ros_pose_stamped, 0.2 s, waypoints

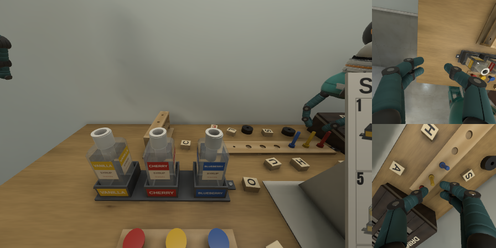R 529 -408 97, 6 6 -100, 70 71 8, 22, tips 0 -20 145, 12 19 146, -12 19 147. L 440 367 258, 0 0 -100, 8 -100 0, 40, tips 0 29 145, 12 -28 147, -12 -28 146. Base. Head 0 30. Camera 198 0 286, 87 0 -50, 0 -100 0
right_pose: {position: {x: 0.5286, y: -0.4076, z: 0.0965}, orientation: {x: 0.380, y: 0.924, z: 0.038, w: 0.019}}
right_gripper: {position: 0.0224}
right_thumb: {thumb_x: 0.0000, thumb_y: -0.0201, thumb_z: 0.1454}
right_index: {index_x: 0.0115, index_y: 0.0193, index_z: 0.1465}
right_middle: {middle_x: -0.0115, middle_y: 0.0195, middle_z: 0.1467}
left_pose: {position: {x: 0.4404, y: 0.3668, z: 0.2585}, orientation: {x: 0.999, y: 0.039, z: -0.001, w: 0.000}}
left_gripper: {position: 0.0400}
left_thumb: {thumb_x: 0.0000, thumb_y: 0.0291, thumb_z: 0.1454}
left_index: {index_x: 0.0115, index_y: -0.0280, index_z: 0.1467}
left_middle: {middle_x: -0.0115, middle_y: -0.0281, middle_z: 0.1465}
base: {forward: 0.0000, left: 0.0000, turn_left: 0.000}
head: {pan: 0.000, tilt: 0.519}

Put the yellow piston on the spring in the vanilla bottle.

right_pose: {position: {x: 0.5286, y: -0.4076, z: 0.0815}, orientation: {x: 0.380, y: 0.924, z: 0.038, w: 0.019}}
right_gripper: {position: 0.0150}
right_thumb: {thumb_x: 0.0000, thumb_y: -0.0141, thumb_z: 0.1434}
right_index: {index_x: 0.0115, index_y: 0.0153, index_z: 0.1455}
right_middle: {middle_x: -0.0115, middle_y: 0.0145, middle_z: 0.1457}
left_pose: {position: {x: 0.4406, y: 0.3670, z: 0.2588}, orientation: {x: 0.999, y: 0.038, z: -0.003, w: -0.001}}
left_gripper: {position: 0.0404}
left_thumb: {thumb_x: 0.0000, thumb_y: 0.0292, thumb_z: 0.1453}
left_index: {index_x: 0.0115, index_y: -0.0283, index_z: 0.1468}
left_middle: {middle_x: -0.0115, middle_y: -0.0287, middle_z: 0.1464}
base: {forward: 0.0001, left: 0.0004, turn_left: 0.000}
head: {pan: -0.002, tilt: 0.519}
